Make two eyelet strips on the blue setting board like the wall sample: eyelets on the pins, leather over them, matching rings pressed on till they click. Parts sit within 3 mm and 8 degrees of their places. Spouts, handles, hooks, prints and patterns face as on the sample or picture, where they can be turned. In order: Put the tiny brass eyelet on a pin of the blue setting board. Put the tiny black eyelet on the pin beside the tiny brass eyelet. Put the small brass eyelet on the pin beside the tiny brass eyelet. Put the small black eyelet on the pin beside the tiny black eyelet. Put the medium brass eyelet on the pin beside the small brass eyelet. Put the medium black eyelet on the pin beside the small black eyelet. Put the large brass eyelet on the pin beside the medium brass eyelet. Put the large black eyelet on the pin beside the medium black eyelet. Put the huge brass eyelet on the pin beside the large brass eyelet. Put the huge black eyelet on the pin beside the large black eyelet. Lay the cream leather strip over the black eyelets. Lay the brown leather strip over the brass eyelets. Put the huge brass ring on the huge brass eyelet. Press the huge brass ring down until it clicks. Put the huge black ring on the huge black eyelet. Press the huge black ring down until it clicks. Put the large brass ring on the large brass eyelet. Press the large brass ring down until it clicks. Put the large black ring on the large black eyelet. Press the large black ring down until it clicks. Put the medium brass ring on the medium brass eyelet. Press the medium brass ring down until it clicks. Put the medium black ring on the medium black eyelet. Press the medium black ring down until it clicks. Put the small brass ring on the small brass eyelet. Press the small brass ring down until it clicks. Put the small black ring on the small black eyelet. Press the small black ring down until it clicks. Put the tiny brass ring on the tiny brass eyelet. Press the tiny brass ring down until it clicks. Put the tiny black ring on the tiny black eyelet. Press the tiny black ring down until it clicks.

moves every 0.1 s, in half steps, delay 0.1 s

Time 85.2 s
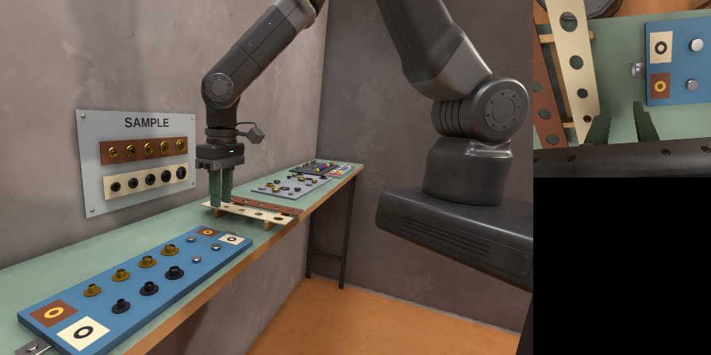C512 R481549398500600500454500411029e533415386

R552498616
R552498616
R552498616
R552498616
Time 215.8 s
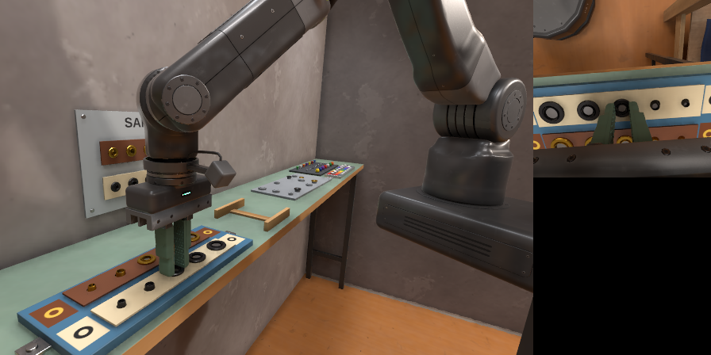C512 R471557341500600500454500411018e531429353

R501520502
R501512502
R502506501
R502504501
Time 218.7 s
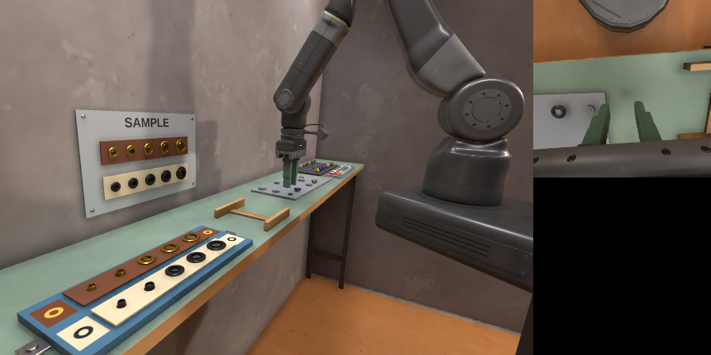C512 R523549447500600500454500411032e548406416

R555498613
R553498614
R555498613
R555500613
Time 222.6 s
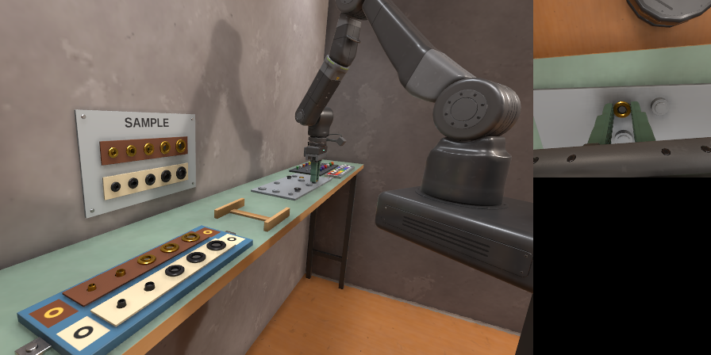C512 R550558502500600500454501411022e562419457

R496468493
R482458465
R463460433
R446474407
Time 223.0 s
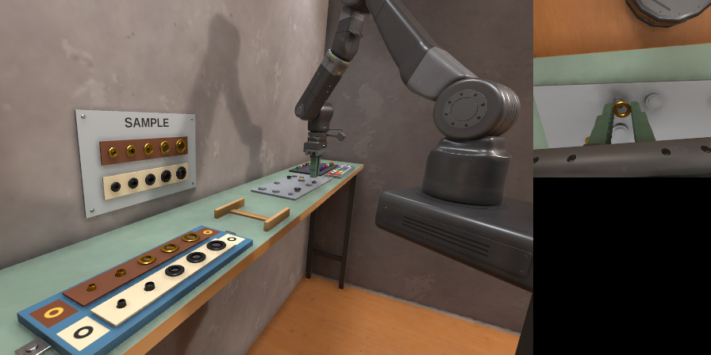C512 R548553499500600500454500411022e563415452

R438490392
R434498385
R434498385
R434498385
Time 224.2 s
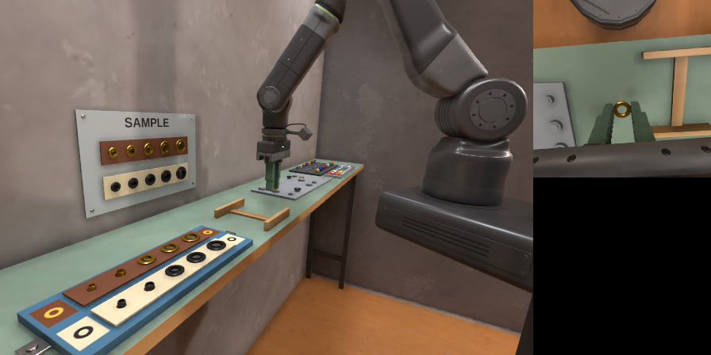C512 R507549428501600501454501411022e542408405

R434500385
R432500386
R432498386
R432498386
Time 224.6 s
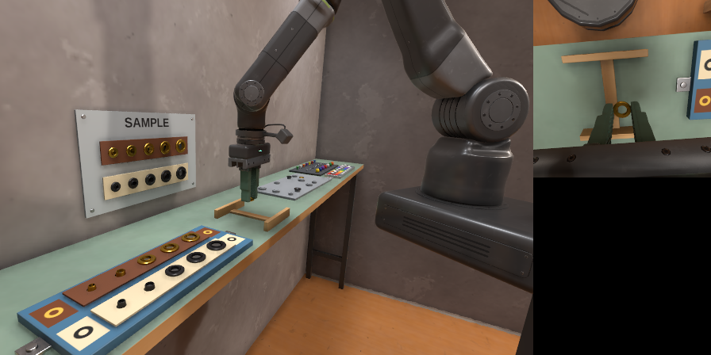C512 R492550404501600501454501411022e537411389

R434500387
R434500387
R434500387
R434498385
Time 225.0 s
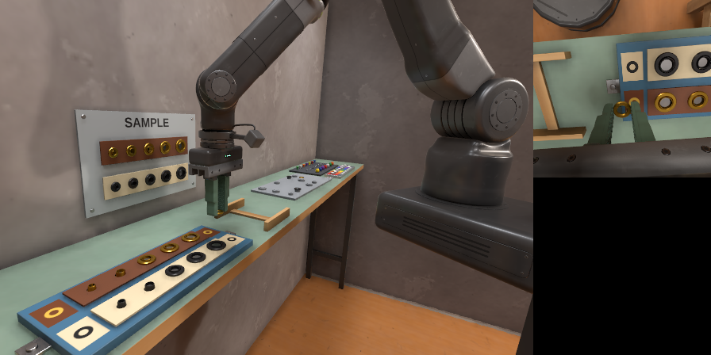C512 R478550379501600501454501411022e533417375

R434498387
R434500387
R438502392
R445506405
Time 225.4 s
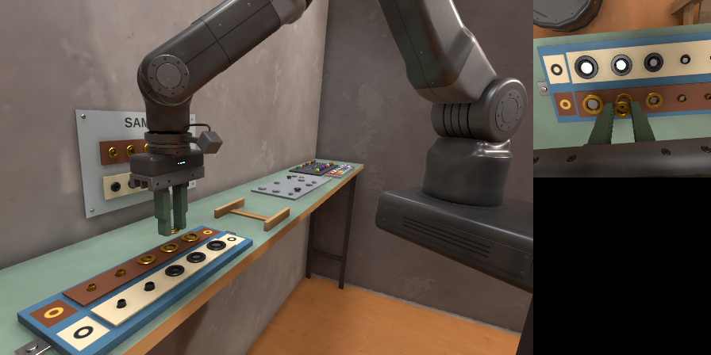C512 R464550355501600501454501411022e529426362

R457512425
R473520453
R488524480
R497516497
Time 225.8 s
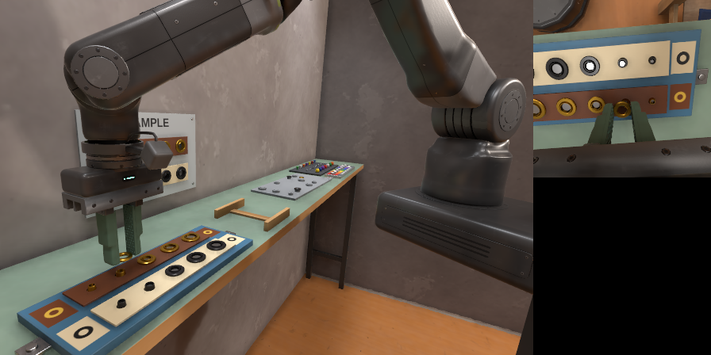C512 R454553338501600501454501411022e525436354

hold
hold
hold
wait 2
R503498503
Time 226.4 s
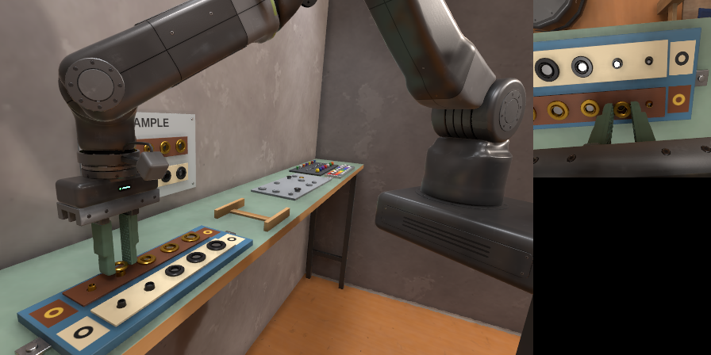C512 R453555337500600500454500411022e524438353

hold
hold
hold
R501504502
R501510502
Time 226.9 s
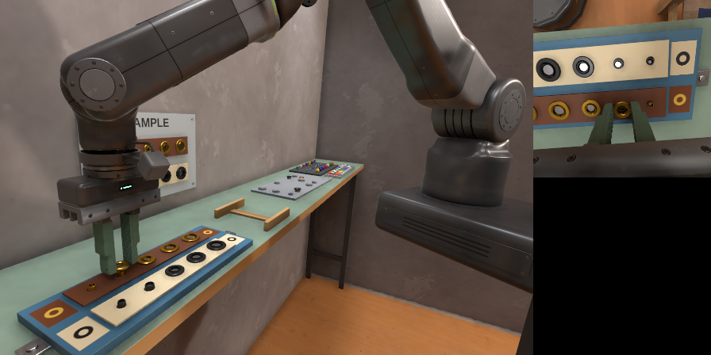C512 R454555338500600500454501411022e524437353

R501512502
R501510502
R501506502
R502504501
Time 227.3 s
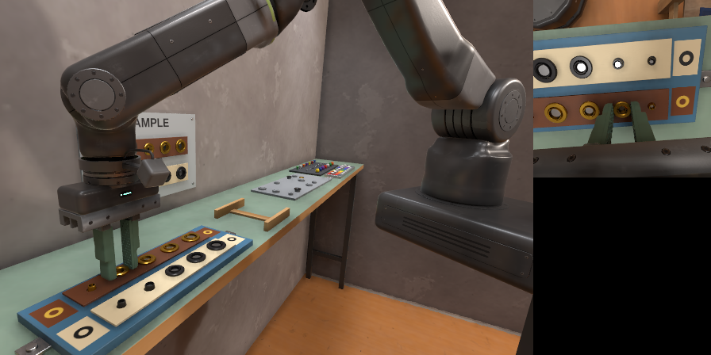C512 R453557338500600500454501411022e523439353

hold
hold
R502502501500500500510
R502502501500500500506
hold
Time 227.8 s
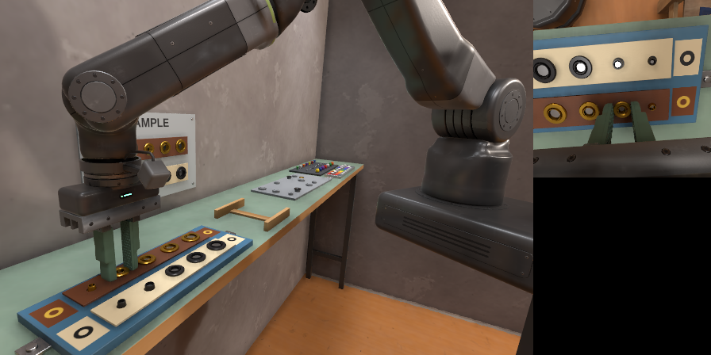C512 R453557338500600500454500411022e523439353

hold
R501496502
R501492502
R501490502
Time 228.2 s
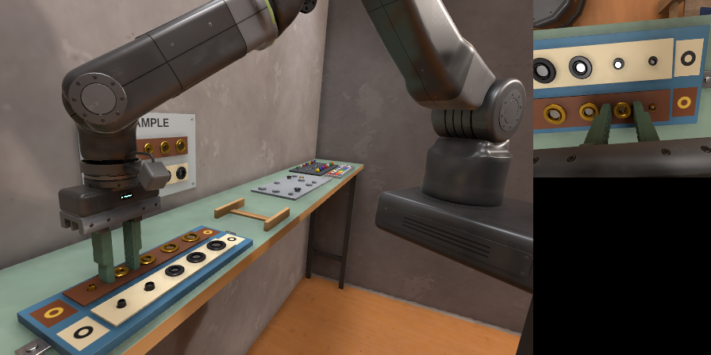C512 R453558338500600500454500411028e523439353

R502490501
hold
hold
hold
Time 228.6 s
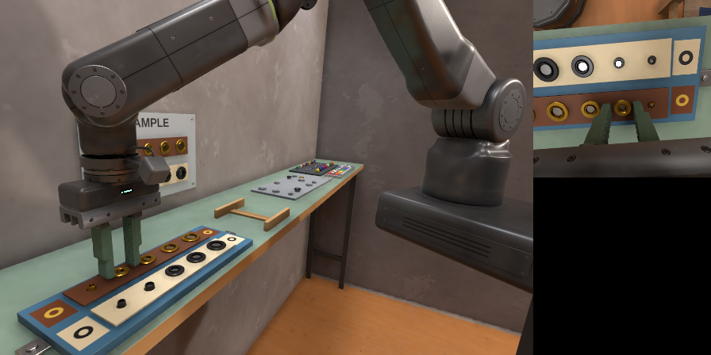C512 R453556338500600500454500411028e524438353

R501498502500500500487
hold
hold
hold
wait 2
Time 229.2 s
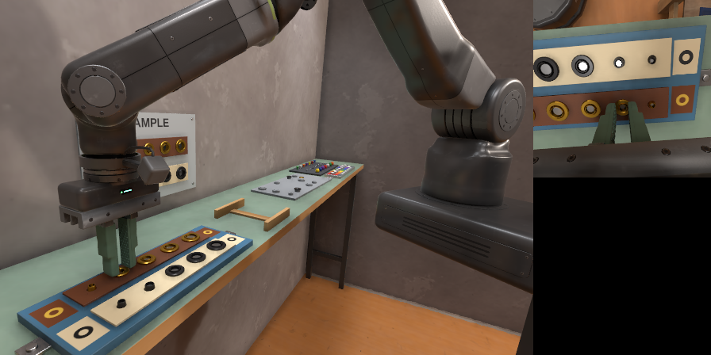C512 R453556338500600500454501411015e523438353

R502502501
R502506499
R502512499
R502518499
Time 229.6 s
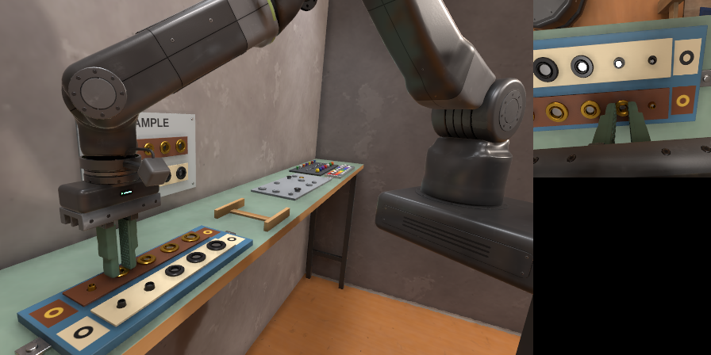C512 R453557338500600500454500411015e523439353

R502524501
R502530501
R502534501
hold
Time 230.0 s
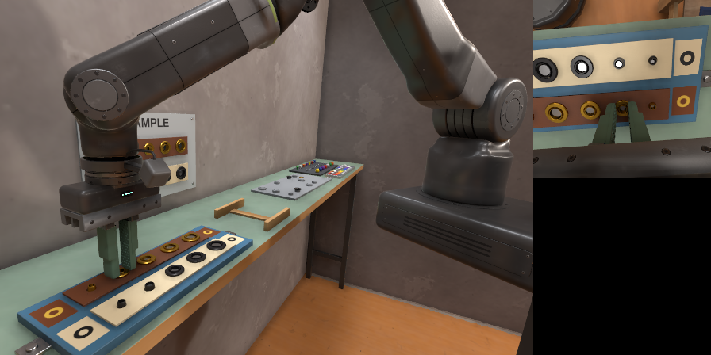C512 R453557338500600500454500411015e523439353

R501528502
R502520501
R502512501
R502506499
R502502499
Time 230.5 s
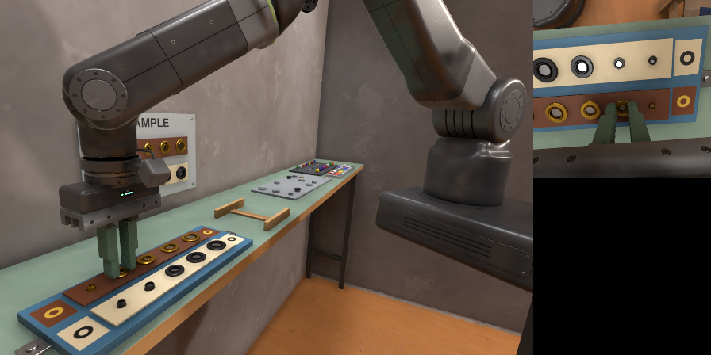C512 R453557338500600500454500411015e523439353

hold
hold
R502488501498500501517
R506474507
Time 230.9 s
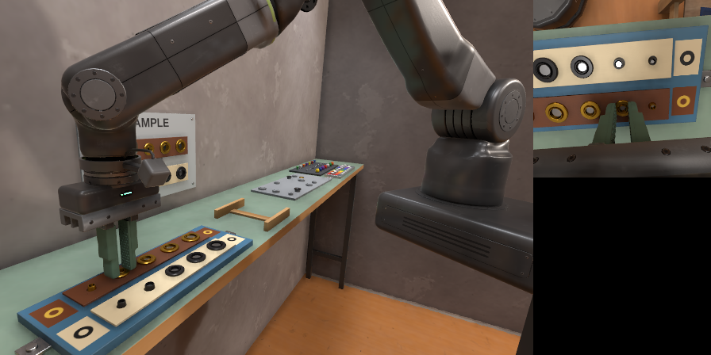C512 R454557338500600501454501411015e523439353

R519464532
R535466561
R551478588
R561490604
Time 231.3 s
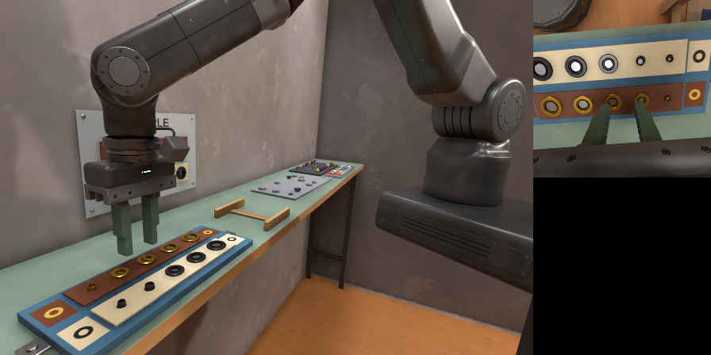C512 R458550347500600500454500411032e527431357

R565498609
R565498609
R565500609
R565498609
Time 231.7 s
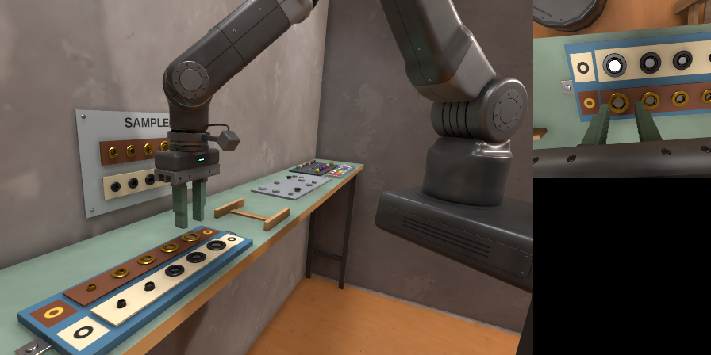C512 R472550370500600499454500411032e531421369

R564498607
R564498607
R565500609
R565500609
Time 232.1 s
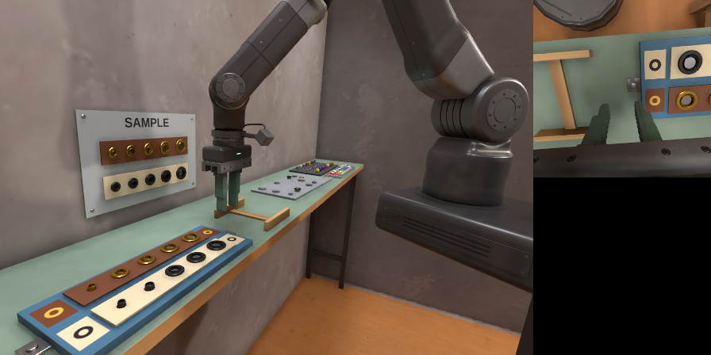C512 R485550393500600499454499411032e535414382

R564498607
R566498607
R564498607
R565500609
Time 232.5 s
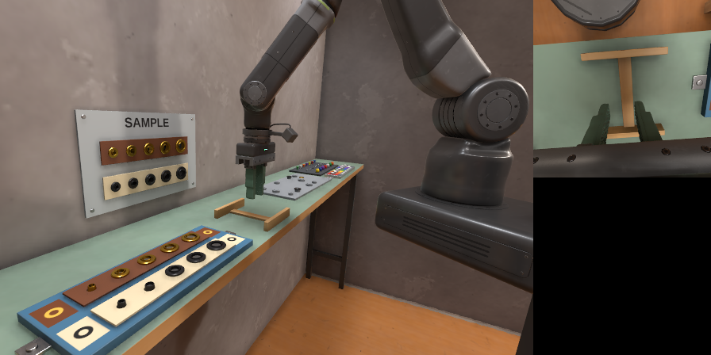C512 R499549416500600499454499411032e539410396

R565500609
R564498607
R564498607
R564500607
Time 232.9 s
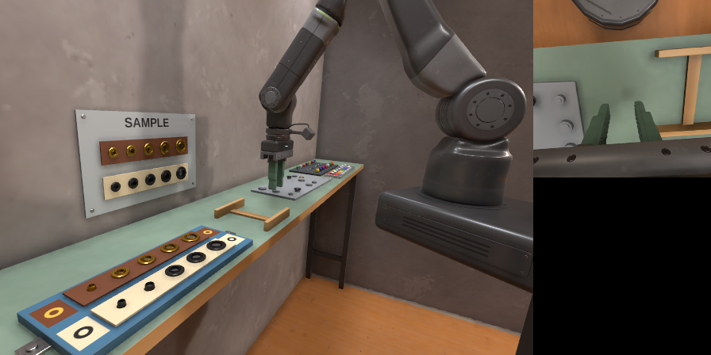C512 R512549439500600499454499411032e544408411

R564500607
R561502602
R553508587
R542514570
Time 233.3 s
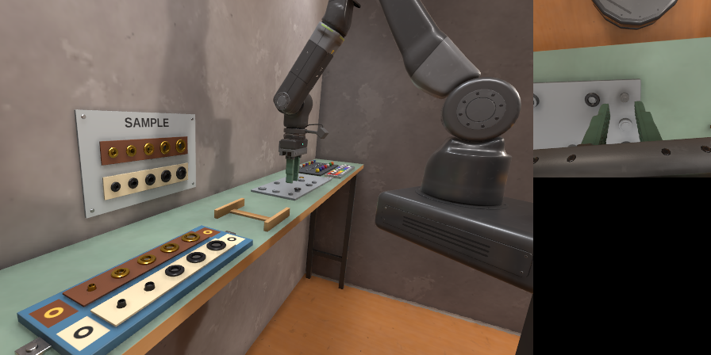C512 R526550461500600499454499411032e550408426

R524520543
R511522518
R503514503
R501504498
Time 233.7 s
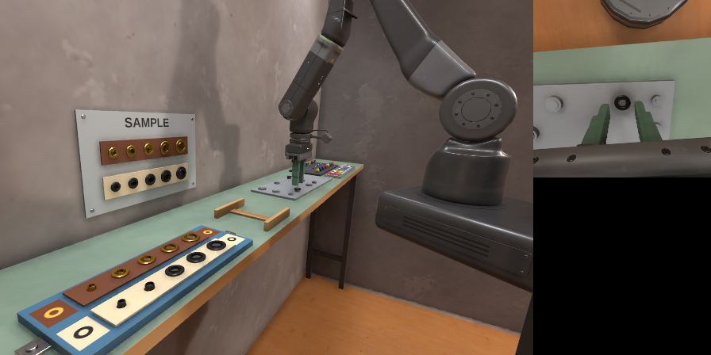C512 R530554469500600500454500411032e550412435

R501500498
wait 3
R501498498
R501498496
hold
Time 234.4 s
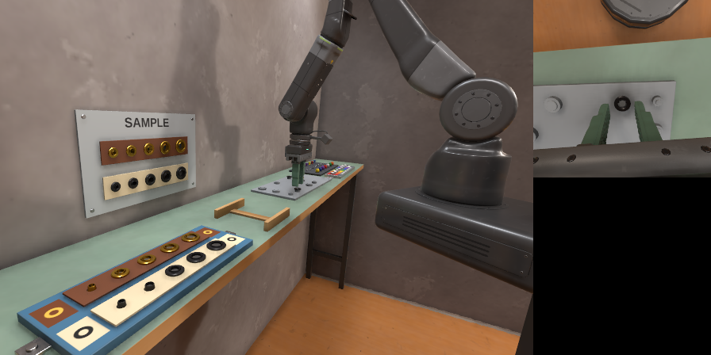C512 R530555469500600500454500411032e550412435

hold
hold
R504504499
R504510501
R504514501
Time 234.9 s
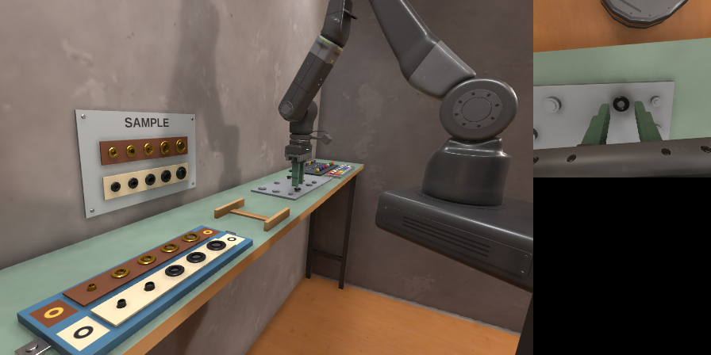C512 R530555469500600500454500411032e549412435

R504512499
R503508497
R502506499
hold
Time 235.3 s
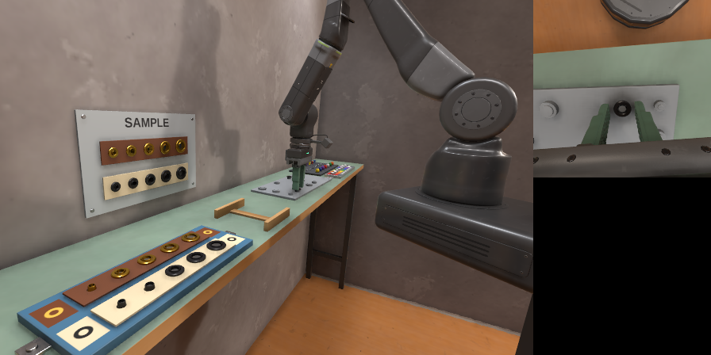C512 R530558469500600500454500411032e548414436

hold
hold
R501498498501500502468
hold
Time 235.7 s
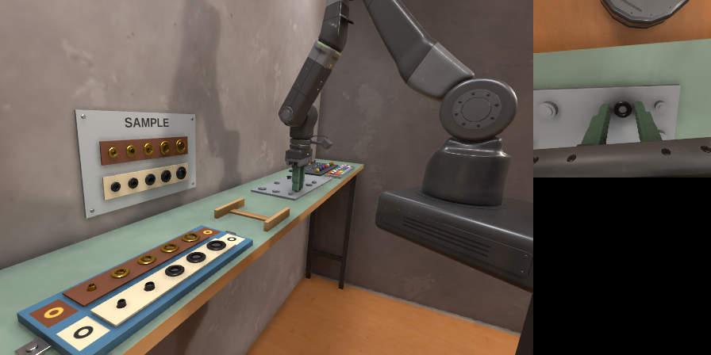C512 R530558469500600500454500411032e548415436

hold
hold
hold
hold
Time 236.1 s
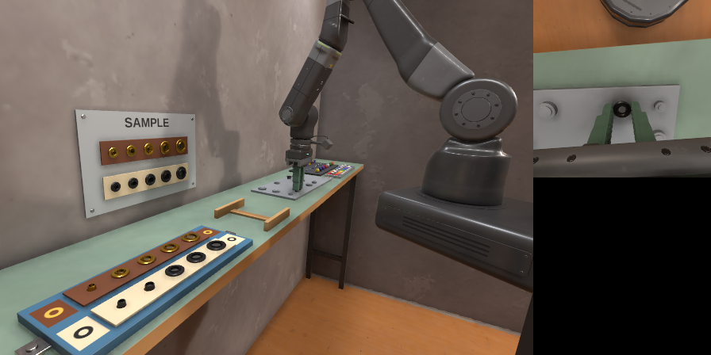C512 R530558469500600500454500411023e548415436

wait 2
R502490499
R502476499
R495466483
R482460455
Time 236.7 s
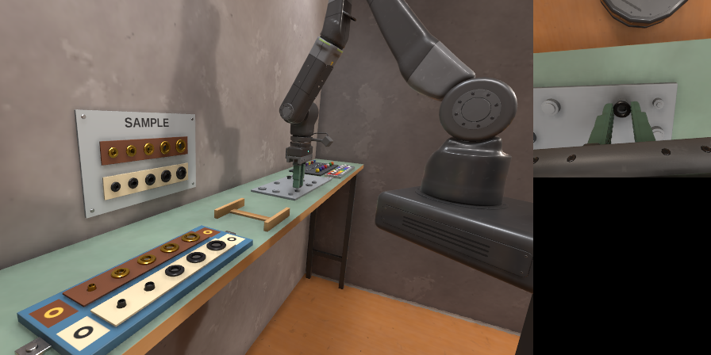C512 R530555469500600500454500411022e549413435

R467466424
R455480400
R449492389
R448498385
